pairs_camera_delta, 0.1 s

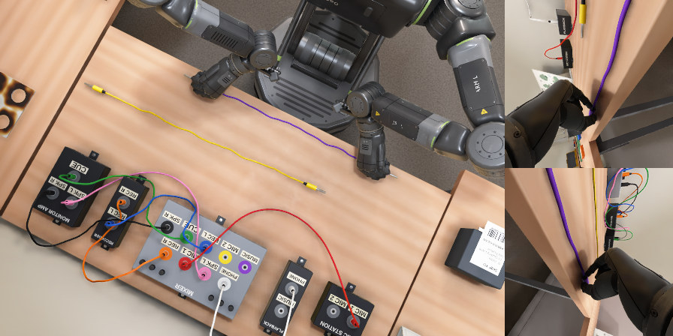R -145 -237 1168, -68 -25 69, -44 89 -11, 5, tips 14 33 124, 15 63 126, 6 43 74, -10 40 66, -21 39 60. L 347 4 1148, 66 40 64, 44 -89 11, 4, tips 14 -34 124, 15 -63 126, 6 -43 74, -10 -40 66, -21 -39 59. Base. Camera 1150, 1 -11 -99

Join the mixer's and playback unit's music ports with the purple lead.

R: position x=+0 y=+0 z=+3 rotation rx=+0.4 ry=+0.4 rz=+0.0 grip=-5 thumb thumb_x=+1 thumb_y=+10 thumb_z=-3 index index_x=+2 index_y=-13 index_z=-4 middle middle_x=+0 middle_y=+0 middle_z=-3 ring ring_x=+0 ring_y=+0 ring_z=-3 little little_x=+0 little_y=+0 little_z=-2 | L: position x=+0 y=+0 z=+3 rotation rx=+0.6 ry=+0.1 rz=+0.1 grip=-4 thumb thumb_x=+2 thumb_y=-13 thumb_z=-4 index index_x=+3 index_y=+15 index_z=-5 middle middle_x=+0 middle_y=+0 middle_z=-3 ring ring_x=+0 ring_y=+0 ring_z=-3 little little_x=+0 little_y=+0 little_z=-3 | base forward=+0 left=+0 turn_left=+0.0
